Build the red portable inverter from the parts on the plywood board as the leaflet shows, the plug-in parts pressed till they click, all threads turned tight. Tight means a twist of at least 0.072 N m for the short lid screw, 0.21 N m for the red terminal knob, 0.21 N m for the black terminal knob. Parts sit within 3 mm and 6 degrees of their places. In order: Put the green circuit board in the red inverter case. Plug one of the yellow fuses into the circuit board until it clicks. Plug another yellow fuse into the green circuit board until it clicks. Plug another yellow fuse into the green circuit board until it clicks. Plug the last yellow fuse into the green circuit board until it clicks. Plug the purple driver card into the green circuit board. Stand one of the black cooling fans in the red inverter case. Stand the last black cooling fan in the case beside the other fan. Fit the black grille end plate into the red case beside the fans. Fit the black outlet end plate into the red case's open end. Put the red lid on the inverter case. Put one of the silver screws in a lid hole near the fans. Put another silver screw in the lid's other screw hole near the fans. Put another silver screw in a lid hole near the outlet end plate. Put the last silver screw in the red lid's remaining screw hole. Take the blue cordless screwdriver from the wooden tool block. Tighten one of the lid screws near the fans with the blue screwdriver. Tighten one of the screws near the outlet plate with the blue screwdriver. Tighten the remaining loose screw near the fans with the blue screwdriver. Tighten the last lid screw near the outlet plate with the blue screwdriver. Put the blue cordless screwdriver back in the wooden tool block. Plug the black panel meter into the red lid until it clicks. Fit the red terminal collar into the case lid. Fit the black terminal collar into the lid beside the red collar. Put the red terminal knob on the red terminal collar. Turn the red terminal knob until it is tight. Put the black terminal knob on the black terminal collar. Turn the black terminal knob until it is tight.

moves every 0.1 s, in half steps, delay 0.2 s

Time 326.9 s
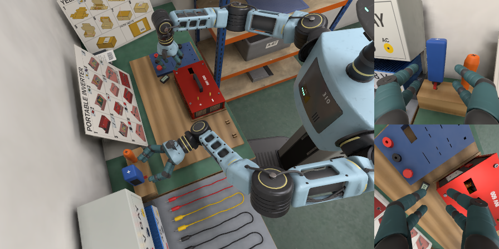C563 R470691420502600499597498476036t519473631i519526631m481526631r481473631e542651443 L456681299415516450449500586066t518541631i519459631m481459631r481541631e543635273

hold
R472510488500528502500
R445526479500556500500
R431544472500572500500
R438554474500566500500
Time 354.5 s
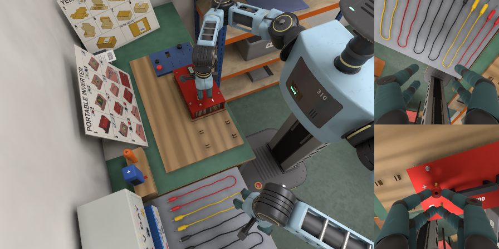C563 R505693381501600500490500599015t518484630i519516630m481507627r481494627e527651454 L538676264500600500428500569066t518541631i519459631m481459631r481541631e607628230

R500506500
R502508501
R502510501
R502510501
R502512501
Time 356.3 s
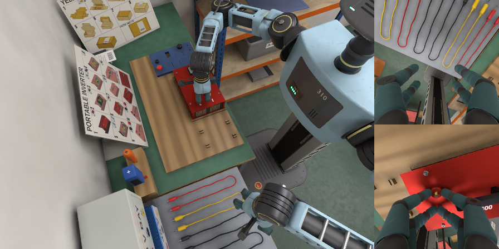C563 R504699381501600500490500600016t518484630i519516630m481507627r481493627e527653453 L538676264500600500428500569066t518541631i519459631m481459631r481541631e607628230

Rt500492500i500507500m500511502r500488502
Rt500491501i500508501m500512503r500487503
Rt500491502i500509502m500511503r500489503
R502498501t500493502i500508502r500493502
R502490501t500494501m500505501r500496501
R502480501t500497501i500503501
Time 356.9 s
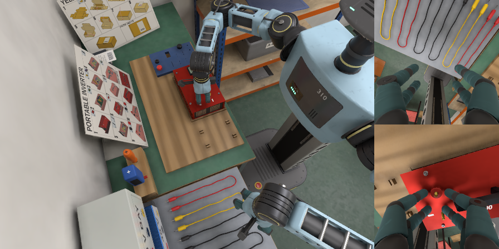C563 R504699381501600500490500600031t518476630i519523630m481519630r481481630e527653453 L538676264500600500428500569066t518541631i519459631m481459631r481541631e607628230

R502470500t500506499i500491498m500494499r500506499
R502464501t500513497i500481495m500486496r500514496
R500460502t500503500i500498500m500502501r500497501
R495454512500498500500
R470456538498488500500r500490502
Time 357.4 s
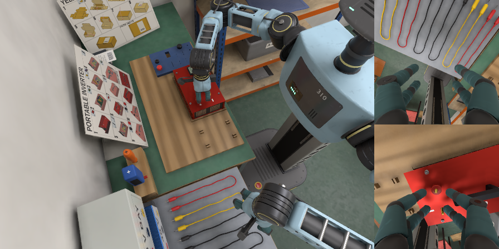C563 R504695381501600500490500600028t518477630i519521630m481518630r481482630e527652453 L538676264500600500428500569066t518541631i519459631m481459631r481541631e607628230

R446460571500476500500
R424474599500466500500i500502500
R413488615500462500500
R410498619500462502500m500501500
R409500622500460502500
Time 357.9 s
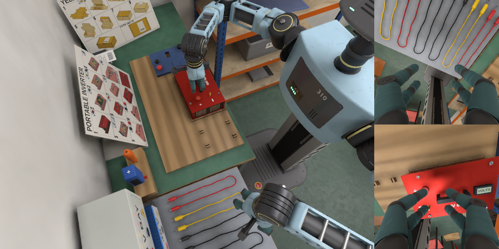C563 R495686393502600500476501597033t518475631i519525631m481524631r481475631e532647459 L538676264500600500428500569066t518541631i519459631m481459631r481541631e607628230

R409498622501460504500
R409498622500460502500
R408500620501460504500
R410500619501460504500
R408500620501460504500
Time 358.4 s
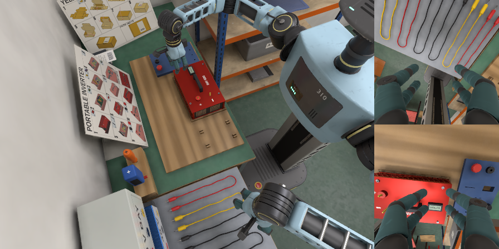C563 R477686417502600499452501587033t518475631i519525631m481525631r481475631e536644463 L538676264500600500428500569066t518541631i519459631m481459631r481541631e607628230

R410504617503462503500
R420520607503464503500
R432542591503468503500
R454564563503478503500
R474576535
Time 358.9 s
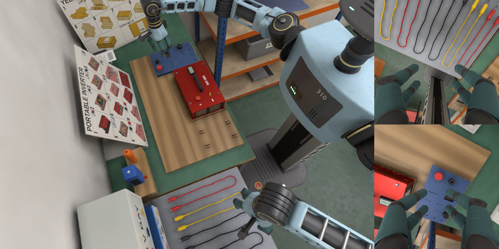C563 R456688444501600498427502568034t518475631i519525631m481525631r481475631e529647456 L538676264500600500428500569066t518541631i519459631m481459631r481541631e607628230

R491574513
R500562502
R501544498
R504528499
R501514498
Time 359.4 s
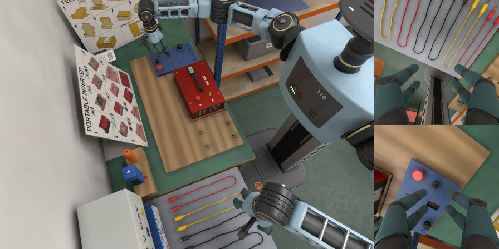C563 R451701451501600499422501563034t518475631i519525631m481525631r481475631e527650454 L538676264500600500428500569066t518541631i519459631m481459631r481541631e607628230

hold
hold
hold
hold
hold
hold
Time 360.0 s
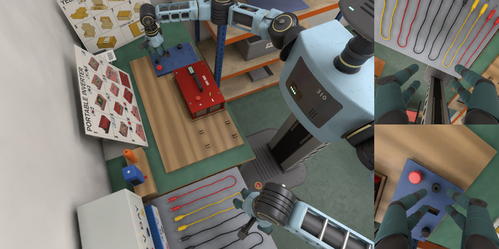C563 R451705451500600500422500563034t518475631i519525631m481525631r481475631e527651454 L538676264500600500428500569066t518541631i519459631m481459631r481541631e607628230

R504498499
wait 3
R504514501
R507530502
R507536502
R504530501
R504520499
R504512499t500505500i500494500m500494500r500506500
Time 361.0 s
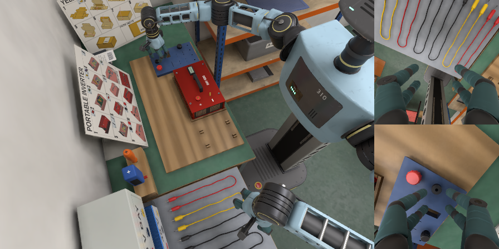C563 R451709451500600500422500563034t518475631i519525631m481525631r481475631e528652454 L538676264500600500428500569066t518541631i519459631m481459631r481541631e607628230

Ri500489500r500510500
Rt500506500i500493500r500507500
Rt500506500i500495500m500494500r500505500
Rt500505500i500497500m500494500r500503500
Rt500501500i500499500m500497500r500501500
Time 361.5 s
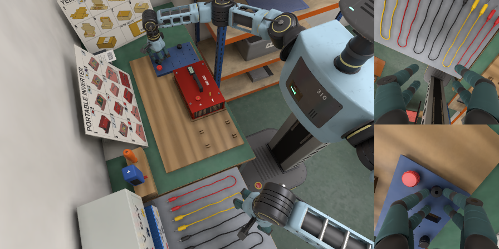C563 R451712451500600500422500563021t518480631i519518631m481521631r481482631e528653454 L538676264500600500428500569066t518541631i519459631m481459631r481541631e607628230

Rt500504498i500492497m500495498r500506498
Rt500508497i500486495m500490496r500511496
R502496500t500511496i500482493m500486494r500515494
R502474500
R502446500t500511496i500483493m500492496r500508496
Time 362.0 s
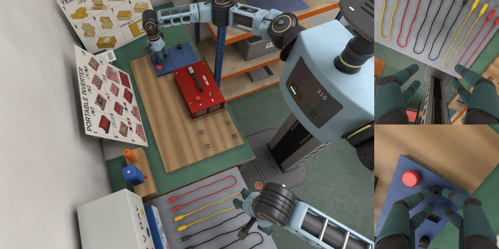C563 R451712451500600500422500563017t518483631i519516631m481514630r481488630e528653454 L538676264500600500428500569066t518541631i519459631m481459631r481541631e607628230

R502416500m500494498r500506498
R505402497
R514400488502506500500
R525408475502516500500
R540430455500538500500
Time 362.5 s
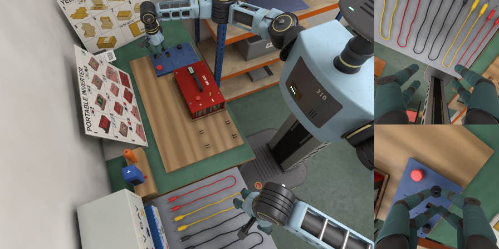C563 R451699451500600500422500563015t518483631i519515631m481507628r481495628e528648455 L538676264500600500428500569066t518541631i519459631m481459631r481541631e607628230

R555456439500560498500
R569478423500576498500
R576492415500582498500
R580498410498584499500
R580500408498584499500
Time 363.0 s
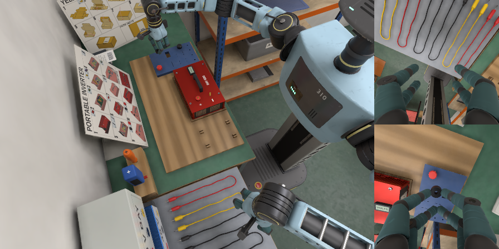C563 R459687442499600501444499583015t518483631i519515631m481507628r481495628e533646460 L538676264500600500428500569066t518541631i519459631m481459631r481541631e607628230

R582500407498586499500
R582500407498586499500
R580500408498584499500
R580500410498584499500
R580500408498584499500
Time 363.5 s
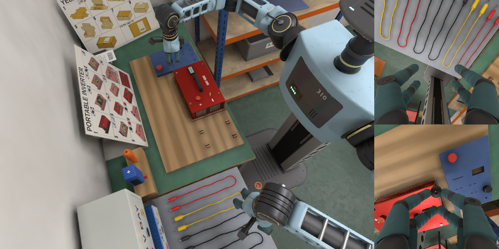C563 R476687422499600501503499600015t518483631i519515631m481507628r481495628e539644464 L538676264500600500428500569066t518541631i519459631m481459631r481541631e607628230

R582500407498584499500e483502490
R582500407498584499500e477508483
R580500410498584499500
R580500408498584499500
R580500408498584499500
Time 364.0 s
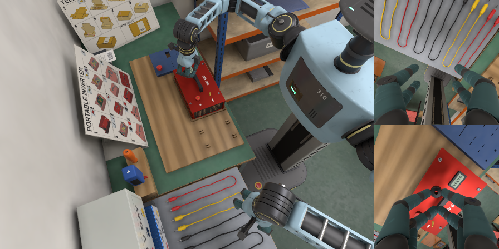C563 R494687401499600501566500575015t518483631i519515631m481507628r481495628e536645462 L538676264500600500428500569066t518541631i519459631m481459631r481541631e607628230

R580500408498584499500
R577504413498582499500
R562512433498564499500
R542522454498542499500
R521526478500520498500
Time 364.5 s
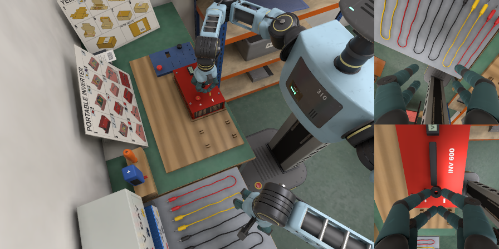C563 R509687383499600501596501529015t518483631i519515631m481507628r481495628e528649455 L538676264500600500428500569066t518541631i519459631m481459631r481541631e607628230

R510522491500508498500
R504514499
R504508499
hold
hold
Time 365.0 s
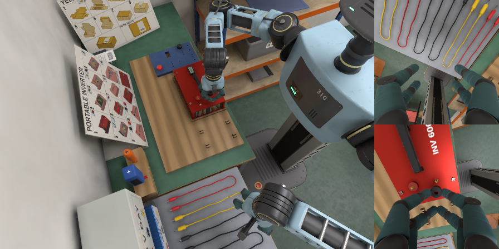C563 R514692377500600501599500510015t518483631i519515631m481507628r481495628e525653451 L538676264500600500428500569066t518541631i519459631m481459631r481541631e607628230

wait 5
R500500502
hold
hold
hold
R501500512
R499502521
R498504525
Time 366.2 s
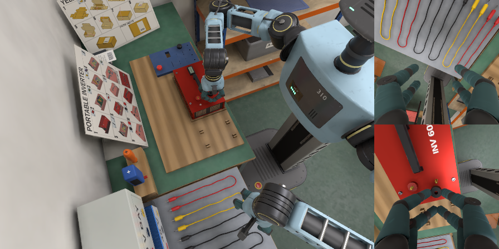C563 R514692377500600500599500511015t518483631i519515631m481507628r481495628e525653451 L538676264500600500428500569066t518541631i519459631m481459631r481541631e607628230

R499508521
R499508513
R501508506
R500506502
R502508501
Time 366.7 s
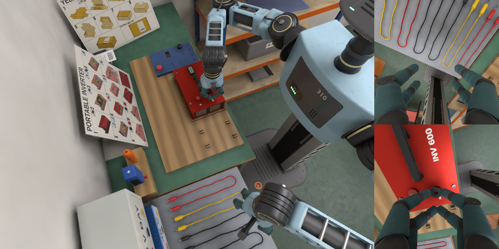C563 R513693381500600500599500511015t518483631i519515631m481507628r481495628e529652455 L538676264500600500428500569066t518541631i519459631m481459631r481541631e607628230

R502508501
R502510501
R502514501
R502516500
R500516502
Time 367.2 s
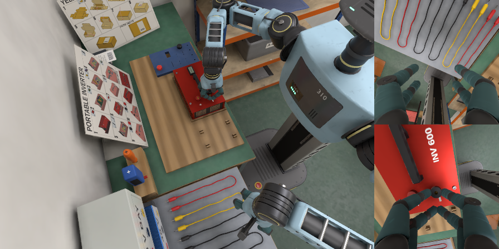C563 R513695381500600500599500511015t518483631i519515631m481507628r481495628e529652455 L538676264500600500428500569066t518541631i519459631m481459631r481541631e607628230

R500516502
R500514502
R502510501
R500506502
hold
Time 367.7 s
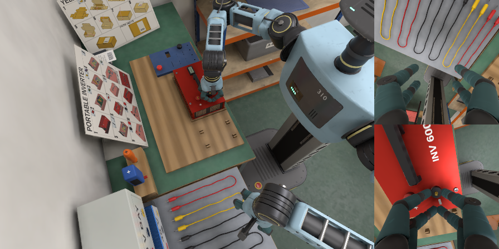C563 R513699381500600500599500510015t518484631i519515631m481507628r481495628e529653455 L538676264500600500428500569066t518541631i519459631m481459631r481541631e607628230

hold
Rt500505498i500491497m500497498r500503498
Rt500499500i500499500m500499500r500499500
Rt500498500i500502500m500502500r500498500
Rt500496500i500504500m500504500r500496500
Rt500493500i500508500m500511501r500488501
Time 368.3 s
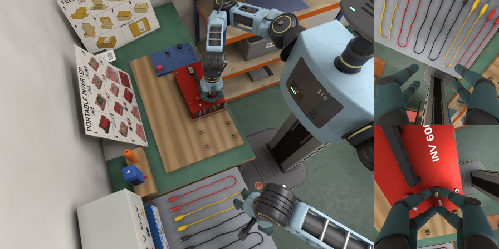C563 R513699381500600501599500510017t518482631i519516631m481508628r481494628e529653455 L538676264500600500428500569066t518541631i519459631m481459631r481541631e607628230

Rt500491500i500509500m500512502r500486502
Rt501491501i500510501m500511503r500487503
Rt501493501i500508501m500508502r500491502
R502494501
R502484501t500501501i500502501
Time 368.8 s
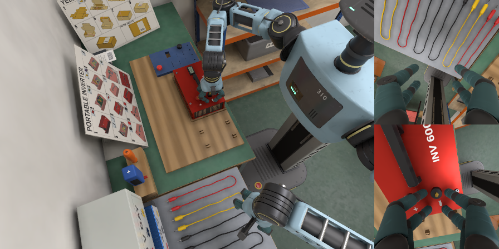C563 R513699381500600501599500510034t518473631i519524631m481520630r481480630e529653455 L538676264500600500428500569066t518541631i519459631m481459631r481541631e607628230

R502474501t500506499i500491498m500494498r500507498
R502468500t500514496i500479494m500482494r500518494
R502464501t500505500i500496500m500496501r500503501
R499456502t500503501i500498501r500499502
R487454514500488500500t500501502m500506503
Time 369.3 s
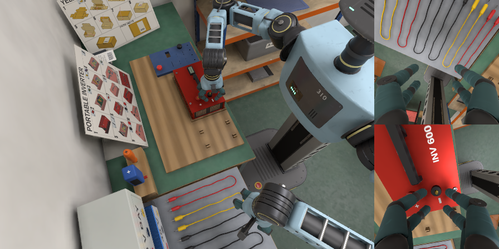C563 R513696381500600500599500511026t519477630i519520630m481517629r481483629e529652455 L538676264500600500428500569066t518541631i519459631m481459631r481541631e607628230

R470456528500466498500t500508497i500488496m500489496r500511496
R453468543500444500500t500501500i500500501m500500499r500501500
R440482556500428500500t500500501m500502501r500498501
R431494563500422500500t500497502i500506502m500507502
R428498566500418500500
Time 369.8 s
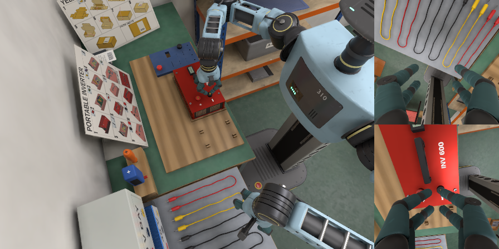C563 R509687385500600500597500526011t519485629i519512629m481511629r481489629e530649457 L538676264500600500428500569066t518541631i519459631m481459631r481541631e607628230

R426498566500418502500
R426498566500416502500r500499500
R426500568500416502500
R428500567500416502500
R428500567500416502500
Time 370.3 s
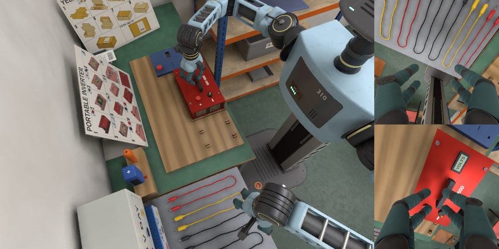C563 R492686400501600500560500580020t519482631i519518631m481518631r481482631e535646462 L538676264500600500428500569066t518541631i519459631m481459631r481541631e607628230

R428500566501416504500
R426500566501416504500
R426500566500418502500
R426498566500418502500
R427498564500416502500
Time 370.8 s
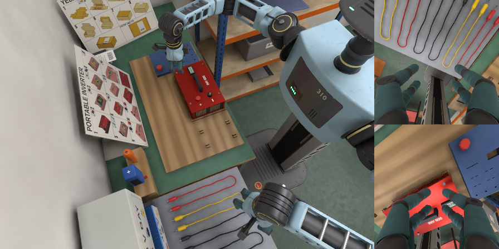C563 R477686413501600500508500600020t519482631i519518631m481518631r481482631e535646461 L538676264500600500428500569066t518541631i519459631m481459631r481541631e607628230

R429500563501416504500e474500478
R431504563501416504500
R436514557500422502500
R444526549500430502500
R458546537500448502500
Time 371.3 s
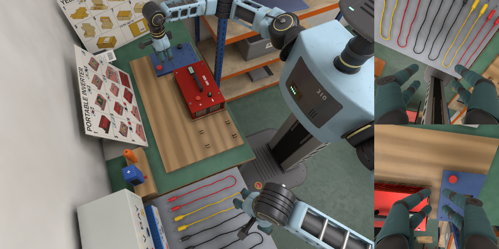C563 R461686427501600499449501586020t519482631i519518631m481518631r481482631e530646457 L538676264500600500428500569066t518541631i519459631m481459631r481541631e607628230

R473566523503470503500
R487572514
R495566505
R500550500
R501536498
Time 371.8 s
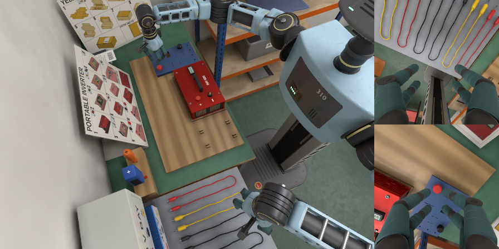C563 R452697435501600500422501563020t519482631i519518631m481518631r481482631e526649453 L538676264500600500428500569066t518541631i519459631m481459631r481541631e607628230

R501520498
R502510500
hold
hold
hold
